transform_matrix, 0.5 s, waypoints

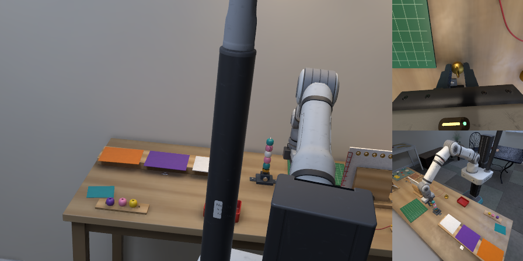R 733 44 832, 0 0 -100, -98 -19 0, 24. Camera -706 45 1588, 89 22 -40, 27 -96 7
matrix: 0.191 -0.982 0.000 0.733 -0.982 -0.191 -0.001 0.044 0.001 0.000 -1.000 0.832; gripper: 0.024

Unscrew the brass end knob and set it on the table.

matrix: 0.189 -0.982 0.001 0.733 -0.982 -0.189 -0.001 0.044 0.001 -0.001 -1.000 0.813; gripper: 0.000
